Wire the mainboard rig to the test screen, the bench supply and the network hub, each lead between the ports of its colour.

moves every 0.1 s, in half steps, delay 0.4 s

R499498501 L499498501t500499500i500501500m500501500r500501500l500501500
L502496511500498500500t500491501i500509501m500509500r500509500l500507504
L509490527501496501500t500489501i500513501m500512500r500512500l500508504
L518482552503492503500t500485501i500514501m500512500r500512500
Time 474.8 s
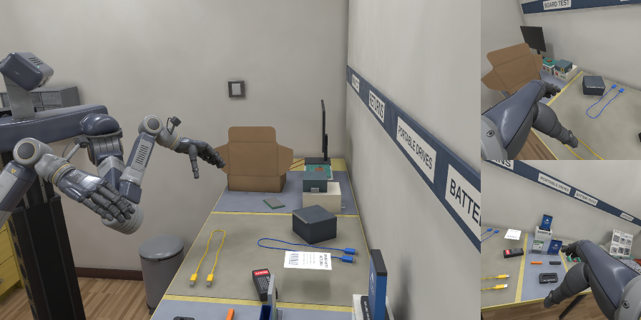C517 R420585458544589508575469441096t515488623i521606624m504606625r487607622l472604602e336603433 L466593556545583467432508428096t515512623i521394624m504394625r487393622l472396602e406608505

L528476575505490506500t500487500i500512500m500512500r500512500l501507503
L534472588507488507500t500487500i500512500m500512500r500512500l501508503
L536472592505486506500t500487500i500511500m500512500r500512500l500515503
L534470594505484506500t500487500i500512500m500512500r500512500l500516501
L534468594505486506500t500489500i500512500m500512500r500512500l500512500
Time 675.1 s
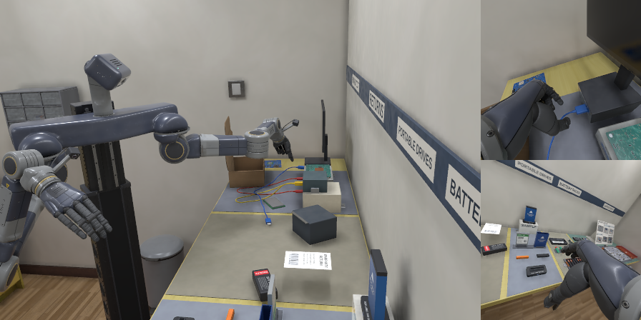C517 R411590450545589501564469430096t515488623i521606624m504606625r487607622l472604602e335622462 L550629693537593498494500400017t515476624i515430625m506457574r490460566l478461560e507583593

L460474415499532499500
L460478412497532500500e494470446
L461480411499532501500e491470446
L461482411499532501500e489478450
L461486411499534501500e489484450
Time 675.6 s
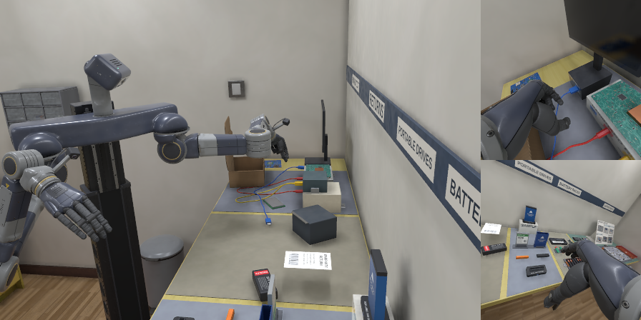C517 R411590450545589501564469430096t515488623i521606624m504606625r487607622l472604602e335622462 L542623674536593491473501404017t515476624i515430625m506457574r490460566l478461560e508578578

L463488409499534501500e487484453
L463490409499534501500e484484453
L463492409499534501500e482486454
L466496409499534501500e481490455
L469502409499536501500e481496455
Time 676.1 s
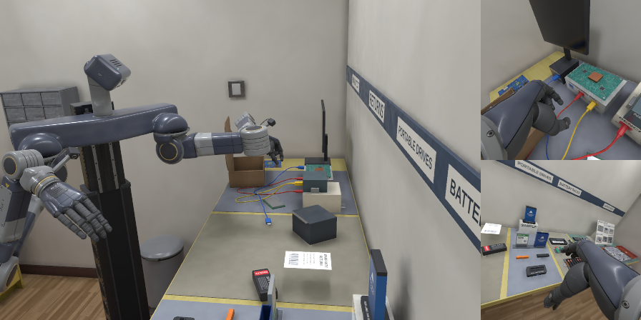C517 R411590450545589501564469430096t515488623i521606624m504606625r487607622l472604602e334622462 L530618646531593479442501418017t515476624i515431625m506457574r490460566l478461560e504571560

L471510410499536501500e478500455
L476514411499536501500e475500455
L480520416497536500500
L484526417497536500500
L488534422499536501500
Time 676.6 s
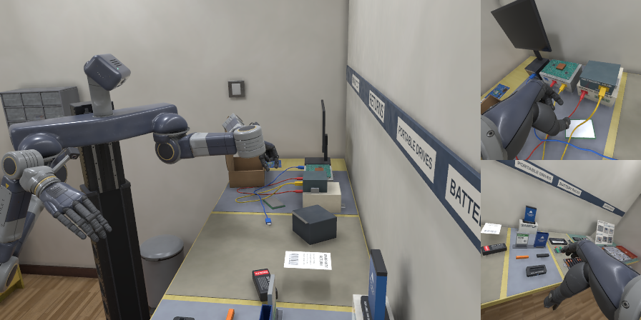C517 R410590449545589501564469430096t515488623i521606624m504606625r487607622l472604602e335622462 L522617622523593471421501438017t515476624i515431625m506457574r490460566l478461560e500569550

L491538425500536500500
L491542425500536500500e469516460
L492546426499534501500e468518462
L494558435499528501500e469526463
L495566447500520500500e473530470
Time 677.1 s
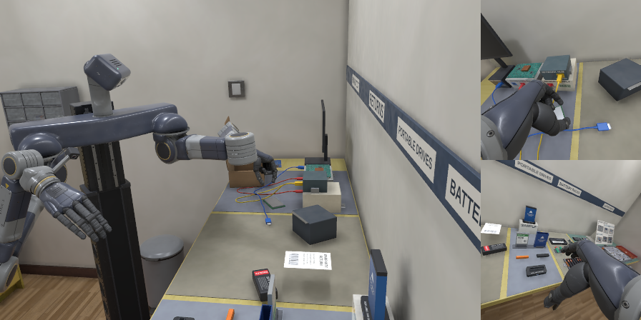C517 R410590449545589501564469430096t515488623i521606624m504606625r487607622l472604602e335622462 L516624598512593465405500468017t515476624i515431625m506457574r490460566l478461560e493572537

L496556469500510500500e482522481
L499538487
L500518497
L499506501
hold
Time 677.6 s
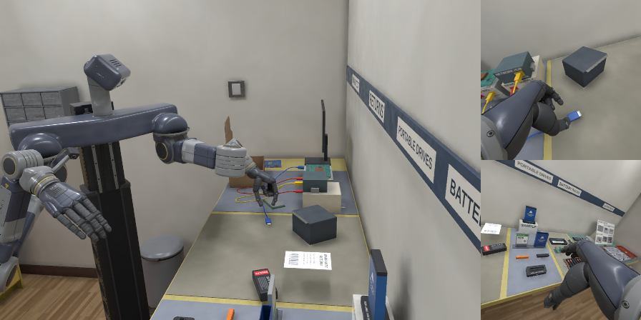C517 R410590449545589501564469430096t515488623i521606624m504606625r487607622l472604602e335622461 L514639579501593463400500497017t515476624i515431625m506457574r490460566l478461560e485579527

hold
hold
hold
hold
L501500504
hold
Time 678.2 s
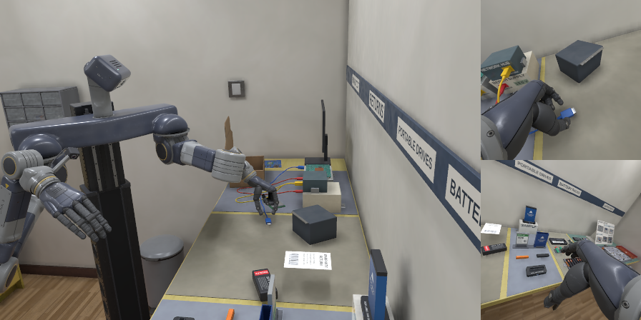C517 R410590449545589501564469430096t515488623i521606624m504606625r487607622l472604602e335622461 L514644577500593463400499498017t515476624i515431625m506457574r490460566l478461560e484581526

hold
L499498501
hold
L499500501
L499506499499498499500
L499512496
L497522494500496500500
L499530493500494500500
L499526496
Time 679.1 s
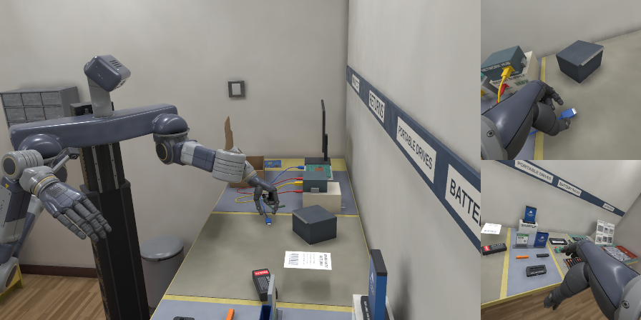C517 R410590449545589501564469430096t515488623i521606624m504606625r487607622l472604602e335622461 L514644577500593463400500498017t515476624i515431625m506457574r490460566l478461560e484581527

L499516501
L499508501
hold
hold
Lt500497500i500503500
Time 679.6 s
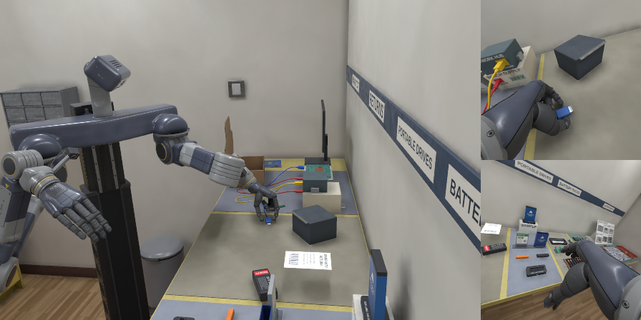C517 R410590449545589501564469430096t515488623i521606624m504606625r487607622l472604602e335622461 L514650575502593462400500494017t515476624i515431625m506457574r490460566l478461560e482584525

Lt500496500
Li500504500
Lt500496500i500504500
Lt500497500
Lt500497500i500504500
Lt500496500i500504500
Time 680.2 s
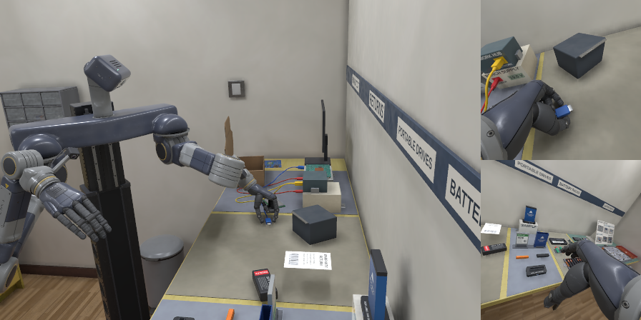C517 R410590449545589501564469430096t515488623i521606624m504606625r487607622l472604602e335622461 L514651575502593462400500494015t515474624i516432625m506457574r490460566l478461560e482584525

Li500504500
Lt500498499i500502499
Lt500494498i501506498m500500498r500500499l501499498
Lt500491497i501510497m500500497r500500497
Ll501499497
Lt500494499i500506499m500500497r500500497
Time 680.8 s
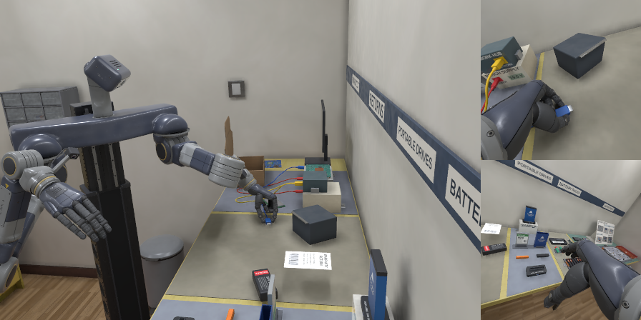C517 R410590449545589501564469430096t515488623i521606624m504606625r487607622l472604602e335622461 L514651575502593462400500494008t515470625i516437626m506456574r490460566l478461560e482584525

Lt500497499i500503499m500500497r500500497l500500498
Lm500500497l500500498
Lt501495499i501505499m500500497r500499498l500500498
L500494503t501493498i501506498m500500497r500499498l500499498
L500488503i501507498m500500497r500499498l500499498e500488500
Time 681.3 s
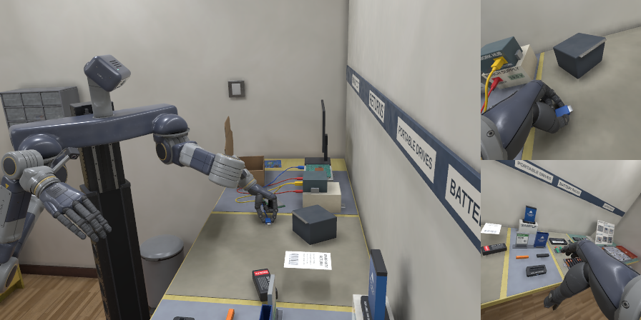C517 R410590449545589501564469430096t515488623i521606624m504606625r487607622l472604602e335622461 L514651575502593462400500494007t515469624i515438625m506456571r490460563l479460557e482584525

L499476501t501492498m500500497r500499498l500499498e497482497
L497464503m500499498r500499498l500499498e496474493
L497446506500498500500r500499498
L498428513500496500500
L496416522500492500500e499456499
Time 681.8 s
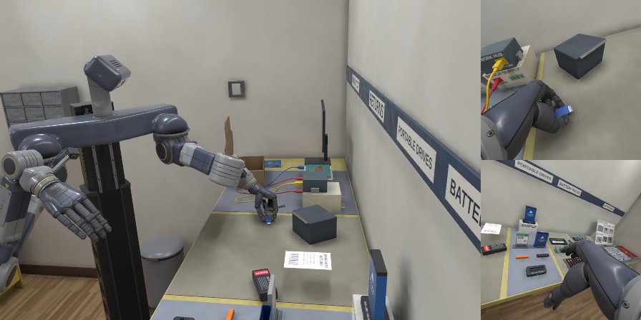C517 R410590449545589501564469430096t515488623i521606624m504606625r487607622l472604602e335622461 L514650576502593462400500494007t515469624i516438625m506456566r490459560l478459554e482583525

L497408532500486500500e502450509
L501412545499480501500t501491498i501509498m500500499r500499499e509454513
L506422557499474501500t501489497i502510497l500500499e516462521
L511436566500470500500t501488497i502512496e520472528
L515452573500468500500t501490498i502511497m500500499e524480529
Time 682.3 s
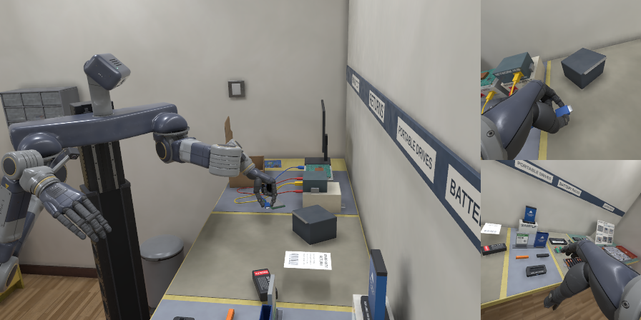C517 R410590449545589501564469430096t515488623i521606624m504606625r487607622l472604602e334622462 L514634578504593463400500491008t515469624i515438625m506455564r490458557l478458552e482574525

L519466574500466500500t501491498i501508498e524488532
L522474575500464500500t501493498i501506498
L522480575501464499500
L522486575501466499500i501507498
L524492576500466500500m500500501
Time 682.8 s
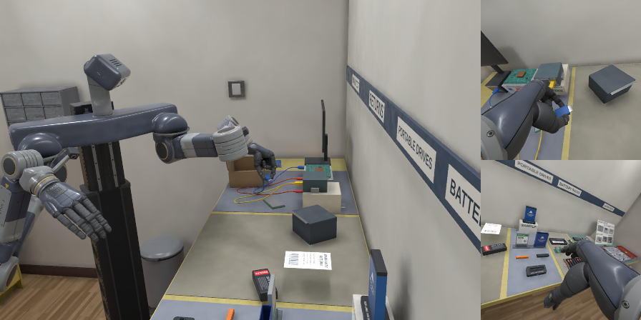C517 R410590449545589501564469430096t515488623i521606624m504606625r487607622l472604602e335622462 L517614594512593465406499466007t515469624i516438625m507455563r490457556l478458551e487564532

L526496579500464500500e521506529
L526500582501464499500t501492498i501508497e521510532
L526504582501466499500t501491498i501510497e523514534
L529510582500466500500t501489497i501512496m500500499e523520534
L530516583500464500500t501487496i502513496e521524535
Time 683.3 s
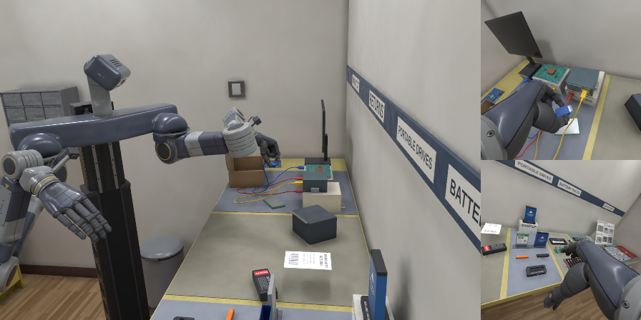C517 R410590449545589501564469430096t515488623i521606624m504606625r487607622l472604602e335622461 L524609615523593471423499437008t515469624i516437625m507455563r490457556l478458551e494565541

L529522585501464499500t501485496i502515496e520526536
L527526586501466499500t502484495i503516495
L523528590501466499500
L516532591500468500500
L502538588500472500500
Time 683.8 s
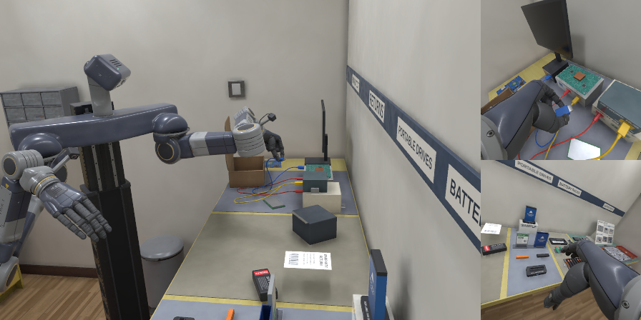C517 R410590450545589501564469430096t515488623i521606624m504606625r487607622l472604602e335622461 L534612640532593481451499413007t515469624i515438625m507455563r490457556l478458551e502570554

L489544583501478499500e513528556
L484552571501484499500e508526547
L489556556501488499500e504530540
L503548530
L512532508
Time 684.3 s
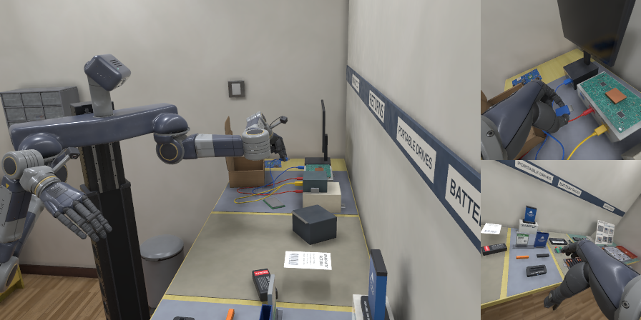C517 R411590450545589501564469430096t515488623i521606624m504606625r487607622l472604602e335622461 L539620663536593490476499403007t515468624i516438625m507455563r490457556l478458551e506577567

L509516498501500501500t501487496i501514495
Lt501492498i501509497r499500499
Lt501494499i501507498
Li501507498
Lt501493498m500500501r500500501
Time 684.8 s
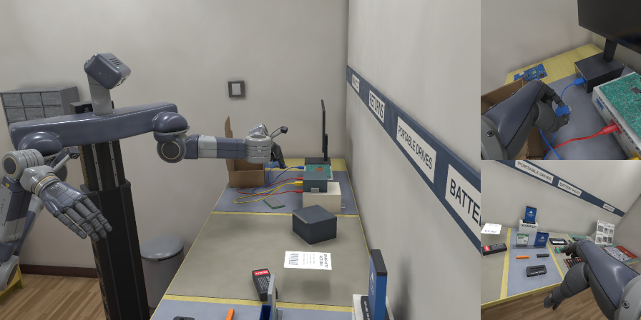C517 R411590450545589501564469430096t515488623i521606624m504606625r487607622l472604602e334622462 L539633675538592494485500401007t515468624i516438625m507455563r490457556l478458551e508584576

hold
hold
hold
hold
L496498498
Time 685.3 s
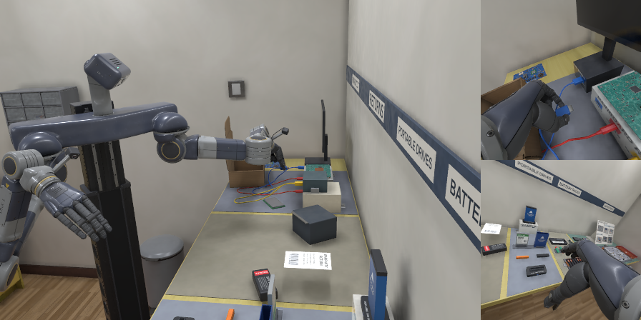C517 R410590450545589501564469430096t515488623i521606624m504606625r487607622l472604602e334622462 L539634675537593495485500401008t516469624i516438625m507455563r489457556l478458551e507584576

hold
hold
hold
L503502500
L513506499
L524512497500502500500
